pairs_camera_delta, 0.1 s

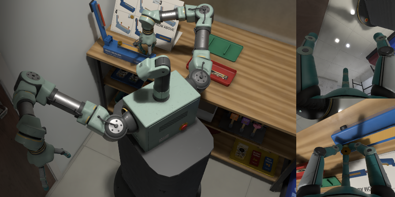R -1 -263 1822, 0 60 80, -21 -78 58, 21, tips 0 -18 146, 17 8 147, -16 10 146. L -376 257 1219, -1 59 80, 82 -45 34, 142, tips 0 82 147, 71 -41 147, -71 -41 147. Camera 2187, 1 -59 -80

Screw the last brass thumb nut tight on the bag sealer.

R: position x=+0 y=-1 z=+0 rotation rx=+0.1 ry=+19.1 rz=+26.3 grip=-15 thumb thumb_x=+0 thumb_y=+16 thumb_z=-8 index index_x=-23 index_y=-10 index_z=-13 middle middle_x=+19 middle_y=-12 middle_z=-11 | L: position x=+0 y=+0 z=+0
